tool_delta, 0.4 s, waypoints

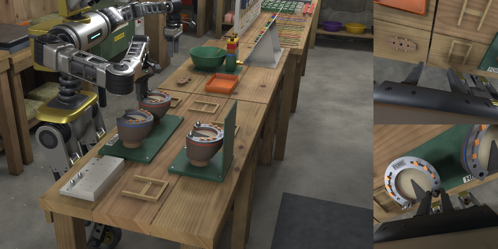R -160 650 1549, 0 100 0, -50 0 -87, 23. L -49 590 1931, 0 100 0, -34 0 -94, 60. Base. Camera 1653, 1 44 90, 100 -2 0

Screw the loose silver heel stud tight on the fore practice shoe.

R500500500500500396500 B500500500
